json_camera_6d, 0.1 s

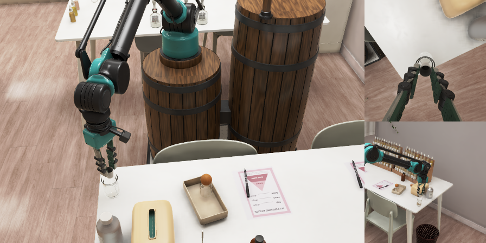R -221 134 1145, 3 77 64, -57 54 -63, 24. Camera 1655, -3 -77 -64
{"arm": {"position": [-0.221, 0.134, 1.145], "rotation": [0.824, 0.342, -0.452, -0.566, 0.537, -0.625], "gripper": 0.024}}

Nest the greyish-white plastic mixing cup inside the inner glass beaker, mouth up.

{"arm": {"position": [-0.225, 0.140, 1.152], "rotation": [0.824, 0.342, -0.452, -0.566, 0.537, -0.625], "gripper": 0.021}}
